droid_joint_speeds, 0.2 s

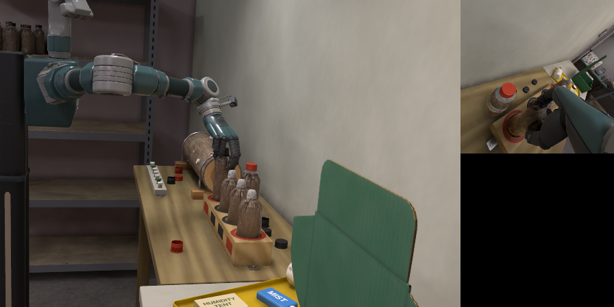R joints 113 64 -117 103 -118 90 -77, 545 -382 167, -1 0 -100, 44 -90 0, 45, tips 16 15 125, 24 76 125, 7 76 125, -10 43 55, -22 42 51. Torso joints 734. Base. Camera 201 -1799 489, 24 95 -20, 97 -23 7

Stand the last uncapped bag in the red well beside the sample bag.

[-0.18, 0.00, -0.05, 0.00, -0.12, -0.15, 0.12, 0.68, 0.000, 0.000, 0.000, 0.000, 0.000, 0.000, 0.000, 0.000, 0.000, 0.000, 0.000, 0.000, 0.000, 0.000, 0.000, 0.000, 0.000, 0.000, 0.00]
